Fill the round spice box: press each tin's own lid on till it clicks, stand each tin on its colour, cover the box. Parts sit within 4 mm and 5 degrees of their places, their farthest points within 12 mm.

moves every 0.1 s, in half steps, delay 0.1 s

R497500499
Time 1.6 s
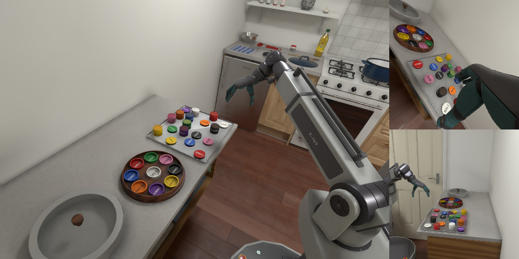C537 R563619468500600500401500512093t515490622i521603619m504605623r487605619l472601598e598578445

hold
Ri501500500r500493502l500498501
Ri502500500m501500500r500464501l501481507
Rm502500500r501442485l504457503
Ri502500500m502500500r503438464l509439482
Rr504460461l509450468
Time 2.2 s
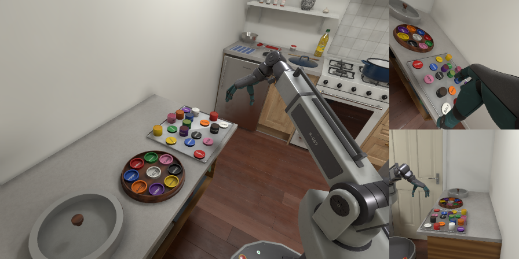C537 R563619468500600500401500512093t515490622i523603619m505605623r487560616l473572605e598578445

Rr503482471l507473470
Rl503492483
Rr500498494
R488504497t500504500i500497501m500496500l501499497
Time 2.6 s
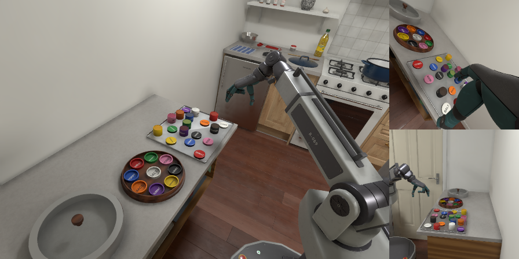C537 R563619468500600500401500512093t515490622i524603619m506605623r491531580l481533573e598578445

R472508491500502500500t500507500i500494502m500493500r500500498
R448518485500506500500t500510500i500491503m500490500
R425526478500508500500t500511500i500492502m500489500
R409532472500508500500t500507500i500491502m500495500
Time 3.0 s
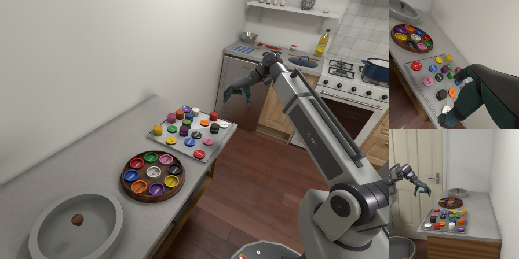C537 R556622466500600500401500515083t515498622i524596621m506597623r491531578l481532571e590581442

R402534471500508500500t500505500i500496501m500495500
R402536471500510500500t500503500i500497501m500496500
R404538470500510500500t500503500i500496501m500498500r500500499
R404542470501508502500t500514500i499490501m500493500r500499496l501500497
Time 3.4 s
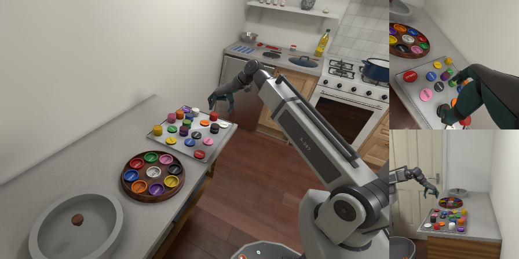C537 R537629460501600500402501521070t515505622i524590623m506590623r491531578l481532571e574587436

R407546471501508502500t500501500i500499500m500499500r500500499l501500500
R412556473501508502500t500506500i500499500m500495500l501500500
R418564477501508502500t500494500i500505500m500502500r500501502
R433570481501506502500r500500501l500501501
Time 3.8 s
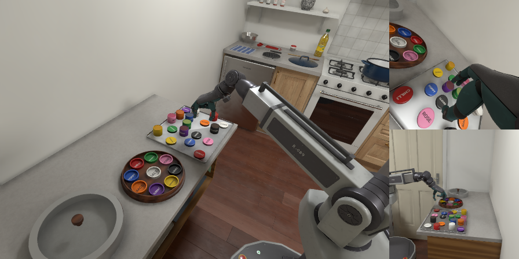C537 R518640454501600500404500527060t515511622i524586623m506586623r491531577l482532570e559596430

R451570485500504500500
R472558491
R488540497501502502500
R495522498
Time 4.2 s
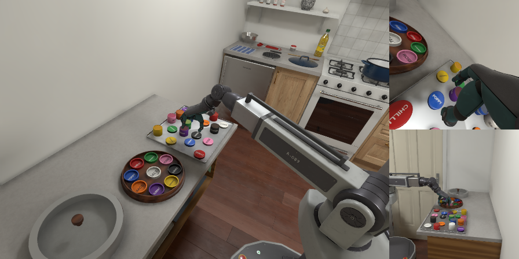C537 R509653452501600500404501529067t515507622i524589623m506589623r491531578l481533570e553606428

R497510499
R498504501
hold
hold
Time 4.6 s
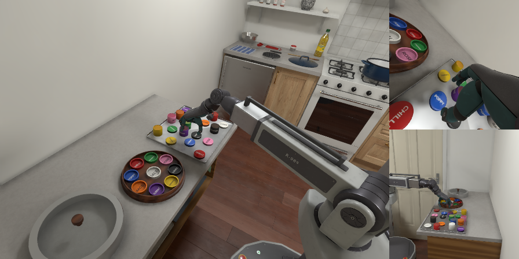C537 R509655452500600500405500530067t515507622i524589623m506589623r491531578l481533570e553607428

R497504499
R500520496
R502542495
R502564495499500498500
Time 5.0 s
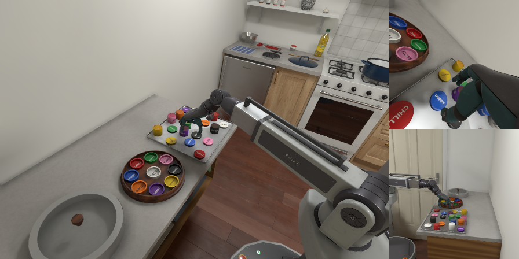C537 R509658451500600500405500530067t515507622i524589623m506589623r491531578l481533570e554611427

R499574498
R498560501
R498536501
R500516500
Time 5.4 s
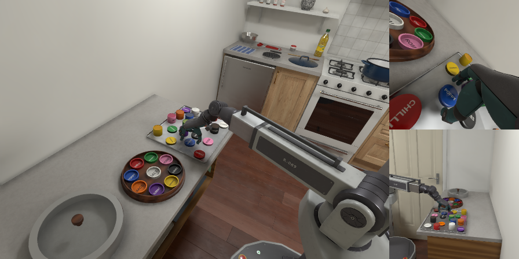C537 R509671451500600500405500530067t515506622i524589623m506589623r491531578l481533570e553621427

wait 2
Rt500499500
Rt500502500m500498500
R497502499t500505500i500497500m500495500
hold
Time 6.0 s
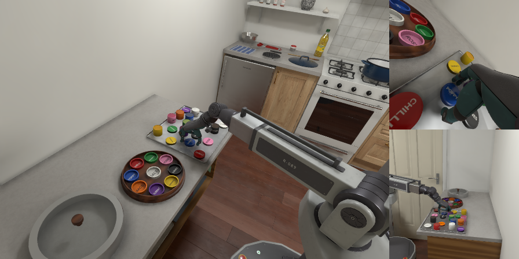C537 R510672451501600500405501530066t515507622i523588623m506588623r491531578l481533570e553621427

Ri500496500m500495500
Ri500496500m500495500
R498502501i500495500m500495500
Rt500503500i500495500m500495500
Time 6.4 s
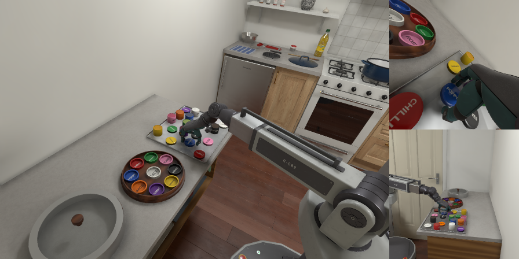C537 R510671451500600500405501530057t515510622i523583623m506582623r491531578l481533570e553621427

Rt500504500i500496500m500495500
Rt500504500i500495500m500495500
Rt500504500i500495500m500495500
Rt500505500i500495500m500495500
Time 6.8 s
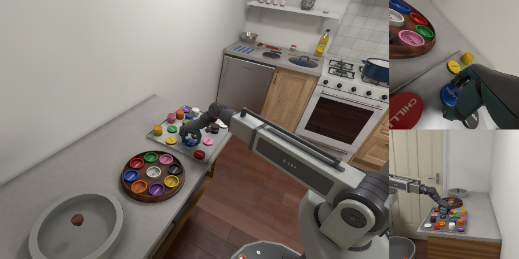C537 R510671451500600500405500530050t515512622i524577623m506577623r491531578l481533570e553621427

Rt500502500i500499500m500499500l501500500
Rt501511499i500496500m500495499r500500498l501499499
Rt501521496i499491499m500491497r500499496l501499496
R498500501t502527493i499487498m500487496l502499496
R498482501t502525494r500499496l502499496
R498456505500502500500t502526494i499486498m500486496r500499496l502500496
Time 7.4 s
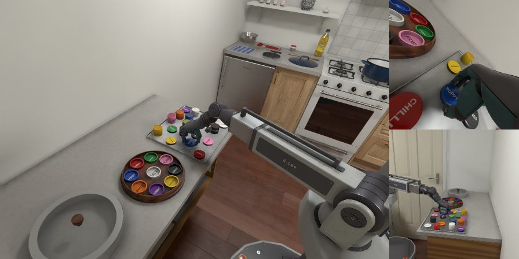C537 R509670451500600500405500530047t516515622i524577623m506577623r492530575l483531566e553620427

R497426517500510500500r500499496l501499496
R497410535500520500500r500499496l501499496
R496418553500528500500i498486498r500499496l501499496
R496438566500536500500
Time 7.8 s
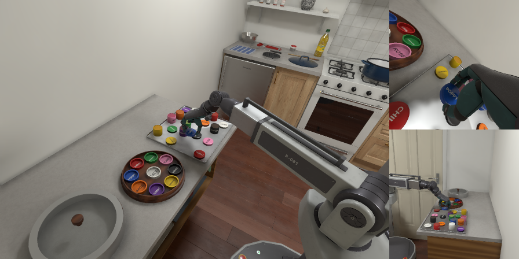C537 R509654458500600500409500542047t515514622i525576623m506576623r492529571l484530561e552606431

R495460573500540500500r500499496l500500498
R495478573502540499500
R495488573502540499500r500500496l500501498
R495496573502542499500
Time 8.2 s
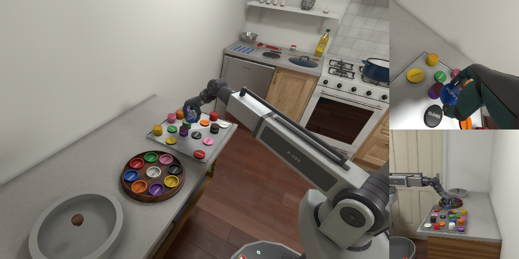C537 R509648473500600499424501566047t515514622i524576623m506576623r492528567l483530558e548601438

R497502574502542499500
R497506574502540499500r500500497
R496508575502540499500
R495514573502540499500
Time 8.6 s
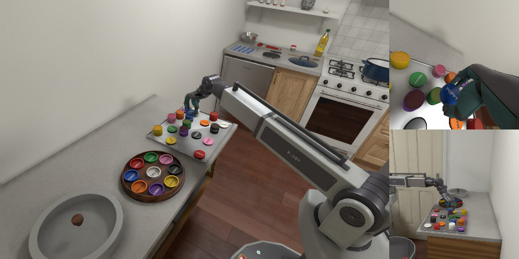C537 R508648488500600499447501585047t515514622i524576623m506576623r492529565l483531557e542601448

R495524569502540499500
R496534562502536499500
R496536539502522499500
R500534518502510499500
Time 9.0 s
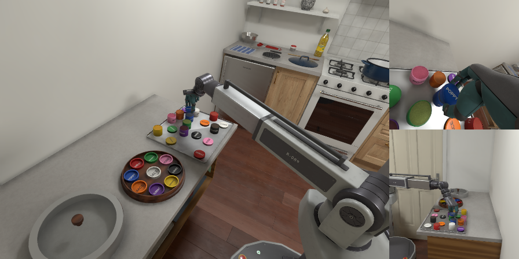C537 R507654501500600500468500595047t515514622i524576623m506576623r492529565l483531557e536606456

R499522503
R499512498
R497504499500500500500
hold
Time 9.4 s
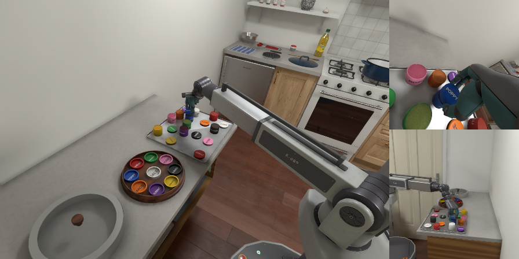C537 R507657501500600500470500595047t515514622i524576623m506576623r492529565l483531557e535609456

hold
R499500498
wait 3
R496498497
hold
R497500499
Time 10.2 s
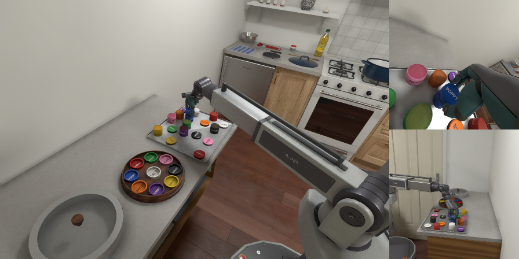C537 R507657501500600500470500595047t515514622i524576623m506576623r492529565l483531557e535609456

hold
hold
R500506500
R498514501
R498518501
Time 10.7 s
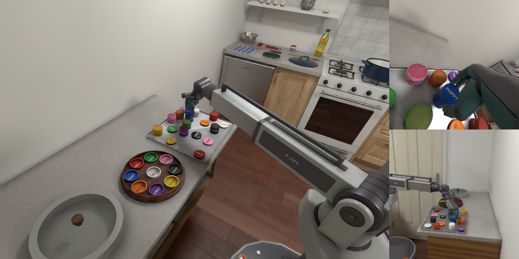C537 R507659501500600500470500595047t515514622i524576623m506576623r492529565l483531557e535610456

R497518499
R499518498
R499516498
R498510501
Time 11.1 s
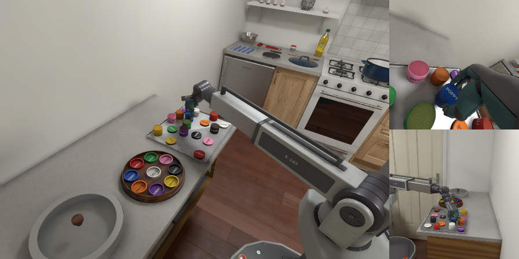C537 R507662501500600500470500595047t515514622i524576623m506576623r492529565l483531557e535613456

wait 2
R499502498
Rt501520496i498489499m500490498
Rt500507499i499496500m500497499r500500499
Rt500499500i500501500m500501500r500499500
Rr499500500
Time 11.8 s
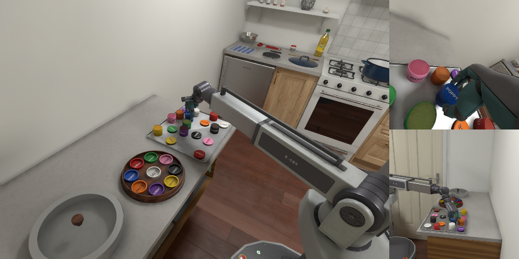C537 R507663501500600500470500595050t515513622i524578623m506578623r492528566l483531557e535613456

Rt500499500r500500499
Rt500499500i500501500m500501500r500500499
Rt500497500i500503500m500503500
Rt500493500i500508500m500508500r500500503l500500503
Ri500508500m500509500r500500505l499500505
Rt500498500m500506500r499502508l499501510
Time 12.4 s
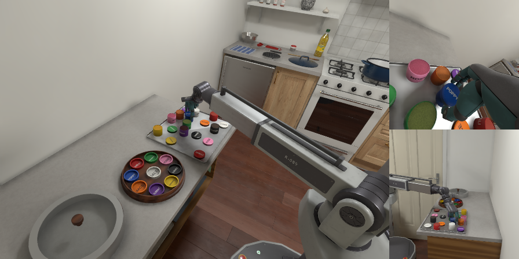C537 R507663501500600500470500595063t515507622i524585623m506585623r492528568l483531559e535614456

Rr499502507l499501506
Ri499500500r500501504
R499496498r500501503l500501502
R504482498r500501503l500501505
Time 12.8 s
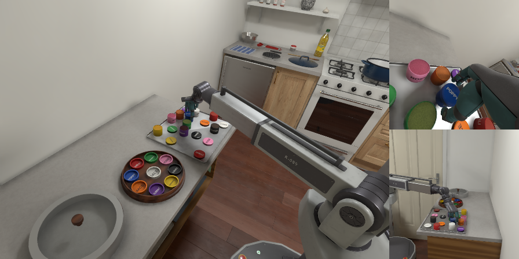C537 R507663501500600500470500595065t515507622i524587623m506587623r492530575l482532565e535613456

R512468497
R541466489r500501502l500500504
R571472482l500500501
R586486477l500500501
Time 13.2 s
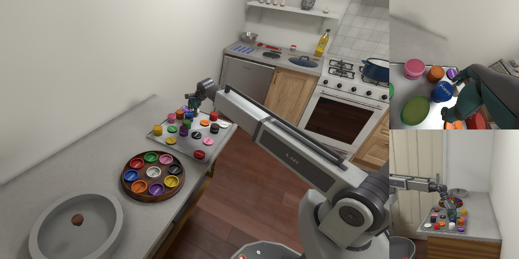C537 R516656499500600500470500595064t515508622i523587623m506587623r492531578l482532570e543608454

R585500478
R561510484
R536514492
R512512497
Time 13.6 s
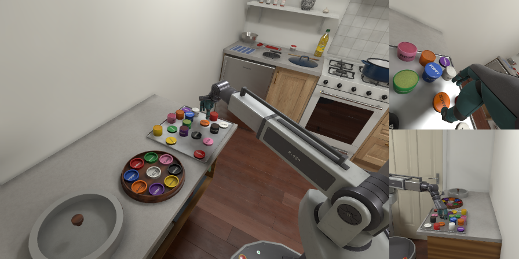C537 R529658496500600500470500595064t515508622i523587623m506587623r492531578l482532570e555609450

R502508499
hold
hold
hold
R497516499
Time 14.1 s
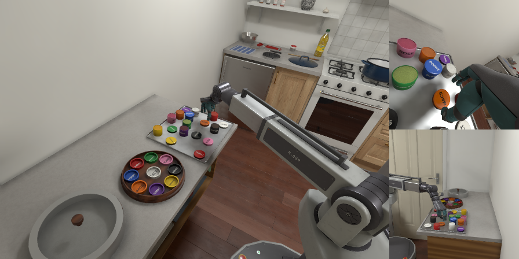C537 R530659496500600500470500595064t515508622i523587623m506587623r492531578l482532570e556610450

R497534499
R499550498
R499554498
R500542500
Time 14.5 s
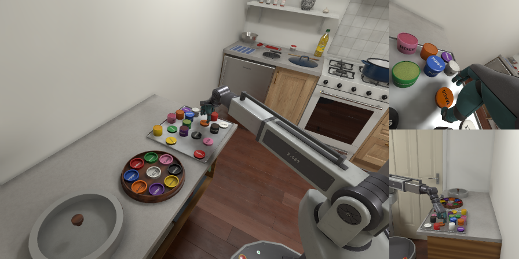C537 R530666496500600500470500595064t515508622i523587623m506587623r492531578l482532570e556618450

R498526501
R497512499
hold
hold
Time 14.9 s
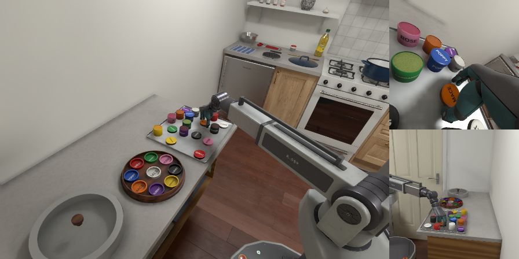C537 R530671496500600500470500595064t515508622i523587623m506587623r492531578l482532570e556621450

hold
Rt500504500i500497500m500497500
Rt500505500i500495500m500495500
hold
Rt500503500i500496500m500495500
Rt500502500i500495500m500495500
Rt500502500i500495500m500495500
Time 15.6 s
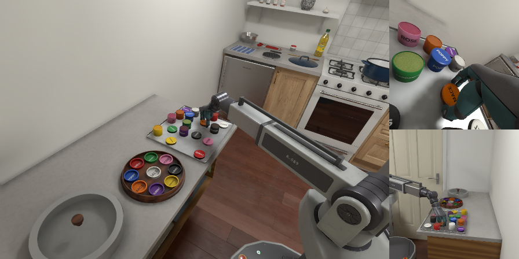C537 R530671496500600500470500595054t515512622i523581623m506581623r492531578l482532570e556621450

Rt500503500i500495500m500495500
Rt500499500i500495500m501500500
Rt500505499i500498500m500498499r500500499
Rt501516497i500494499m500493498r500499496l501499498
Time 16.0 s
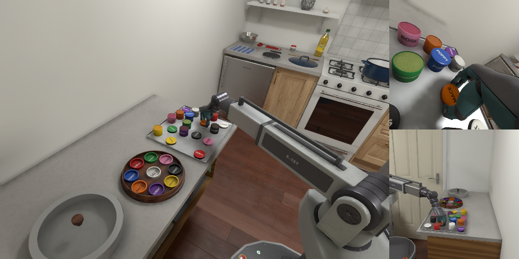C537 R530671496500600500470500595051t515511623i524577623m506578623r492531578l482532570e556621450

Rt502526494i499490499m500488497l502499496
Rt501525494i499488498m500488497r500499496
R498488501t501525494i499486498m500486496r500499496l502500496
R496470502r500499496l501499496
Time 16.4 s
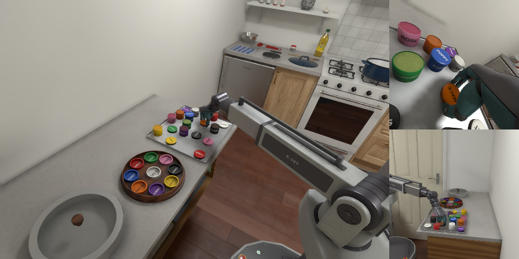C537 R530671496500600500470500595047t516515622i524577623m506578623r492530575l483531566e556620450

R488448503500502500500r500499496l501499496
R470432507500504500500t502525494m499486497r500499496l501499496
R447434514500506500500r500499496l501500496
R424448522500510500500r500499496
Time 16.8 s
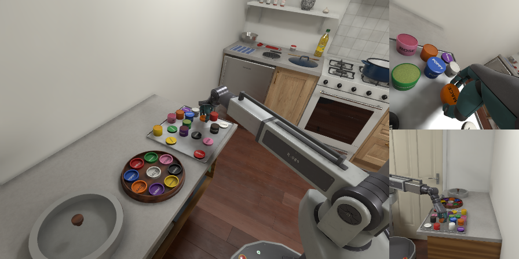C537 R526660497500600500472500596047t515515622i524577623m506577622r492529570l484530561e550610452

R405468527500512500500t503525494r500499496l500500498
R393486531500514500500r500500496l500500498
R396498532502514499500
R405504529502514499500
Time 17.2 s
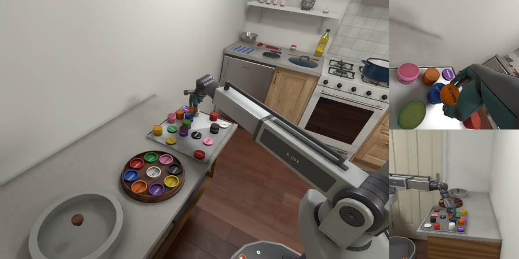C537 R506654503500600500480500598047t516515622i524576623m506577623r492528566l483530558e529606458

R428508521500510500500i498487499r500500497l500501500
R457512512501506502500
R481512502
R496510500
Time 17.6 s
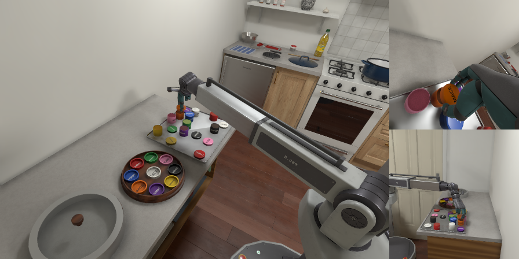C537 R494656507500600500487500599047t516515622i524577623m506577623r492528564l483531557e518608461

hold
hold
hold
R497506499
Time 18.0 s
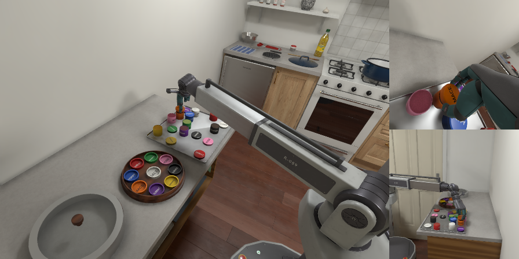C537 R493657507500600500487500599047t516515622i524577623m506577623r492528564l483531557e518609461

R497514499
R497518499t500525494
R499520498
R499518498
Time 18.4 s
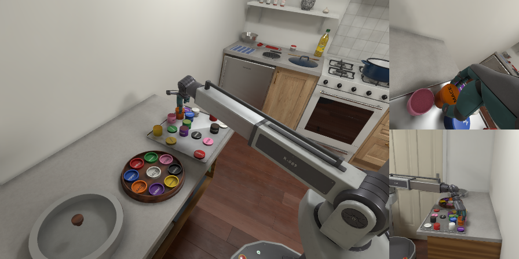C537 R493660507500600500487500599047t516515622i524577623m506577623r492528564l483531557e518611461

R499516498
hold
hold
R498502501
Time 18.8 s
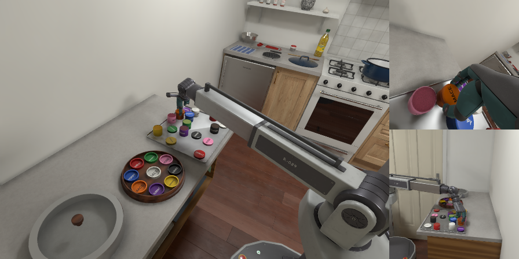C537 R493662507500600500487500599047t515515622i524576623m506577623r492528564l483531557e518613461

hold
Rt501519496i499490499m501490498
Rt500507499i500497499m500497499r500500499
Rt500499500i500501500m500501500r500500499
Rr499500500
Rt500499500i500501500m500501500r499500500
Rt500499500r500500499
Rt500497500i500503500m500503500r501500500
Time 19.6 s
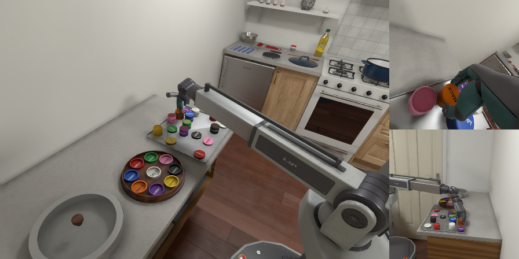C537 R493663507500600500487500599052t515512622i524579623m506579623r492528564l483531557e518613461

Rt500494499i500507500m500506500r500500503l500500504
Rt500493499i500509500m500507500r500499505
Rt500497500r499502509l500500509
R499496498t500501500i500503500r499502507
R497480495r499501504l500501507
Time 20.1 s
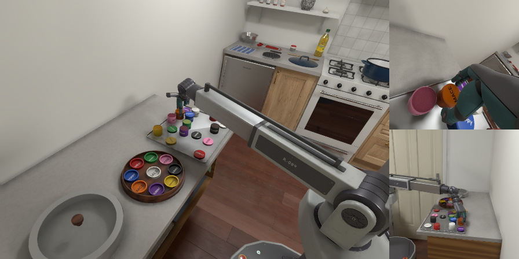C537 R493663507500600500487500599066t515506622i524588623m506586623r492529571l483531563e518613461

R496464486500504500500r500501503l500501506
R488460461500510500500r500501503l500501504
R481466432499516498500
R476476407499520498500r500501501l500501502
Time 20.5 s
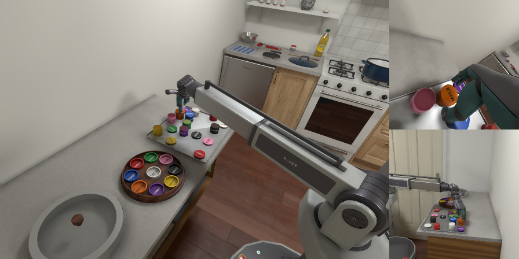C537 R492656502500600500491500600064t515508622i524588623m506587623r492531577l482532569e515607454

R473490396500524500500
R475506399500524500500
R476516412499522498500
R483522441499514498500
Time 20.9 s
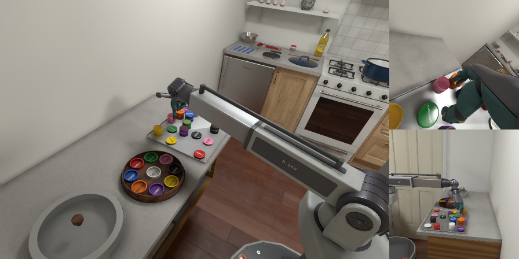C537 R487655481500600501508499600064t515508622i524588623m506587623r492531578l482532570e508607436

R490522469500506500500
R495516489
R498508496
R500504500
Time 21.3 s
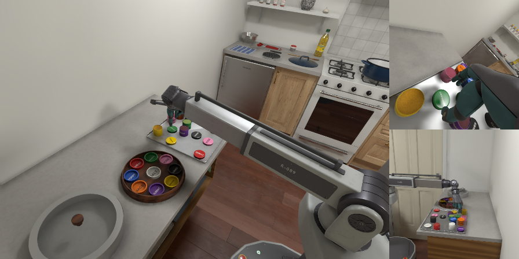C537 R485658475500600501513499599064t515508622i524588623m506587623r492532578l482532570e506610432

hold
hold
hold
R498516501
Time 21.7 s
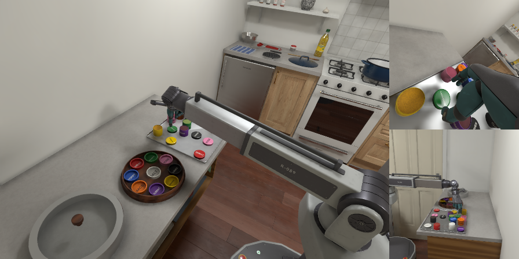C537 R486659475500600501512499599064t515508622i524588623m506587623r492532578l482532570e506610432

R498534501499502498500
R500550500
R499552498500500500500
R500542500
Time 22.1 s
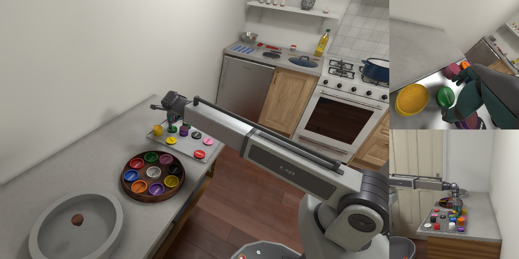C537 R486668475501600500513500599064t515508622i524588623m506587623r492532578l482532570e506618432

R498526501
R500512500
hold
hold
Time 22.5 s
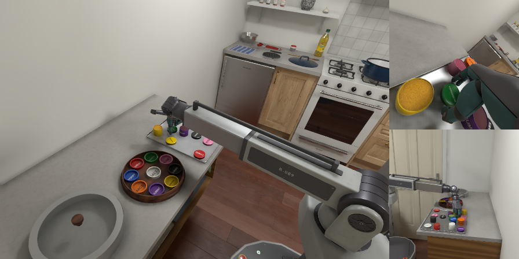C537 R486671475500600500513500599064t515508622i524588623m506587623r492532578l482532570e506621432

hold
Rt500502500i500499500m500497500
Rt500504500i500498500m500495500
Ri500497500
Rt500503500i500497500m500495500
Rt500502500i500497500m500495500
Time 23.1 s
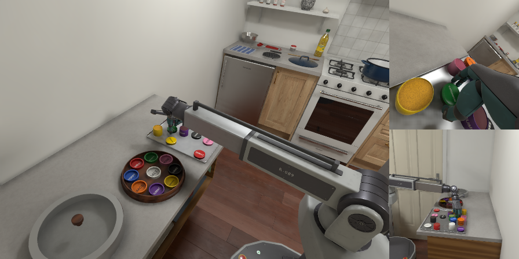C537 R486671475500600500513500599056t515512622i524584623m506582623r492532578l482532570e506621432

Rt500502500i500497500m500495500
Rt500503500i500497500m500495500
Rt500498500i500497500m501500500
Ri500497500
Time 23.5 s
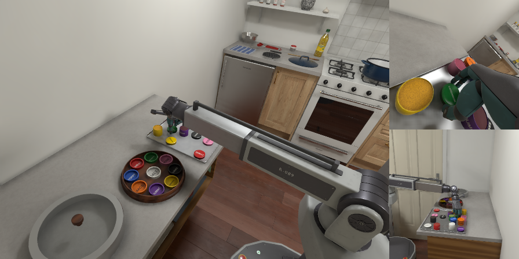C537 R486671475500600500513500599052t515512622i524581623m506578623r492532578l482532570e506621432

Ri500497500m500501500
Ri500497500
Ri500496500
Ri500495500
Ri500494500
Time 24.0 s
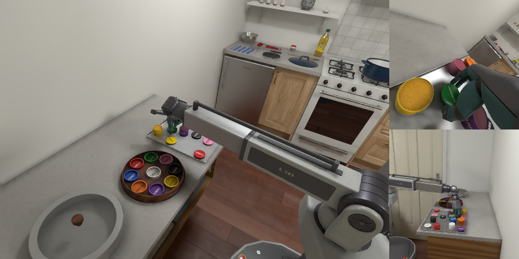C537 R486671475500600500513500599053t515510622i524577623m506579623r492532578l482532570e506621432

Rt500505500i499497500m500497500
Rt501515498i499494499m500492498r500499496l501499498
Rt501524496i498489498m500488497l501499496
Rt502524495i499486498m500489497r500499496l502499496
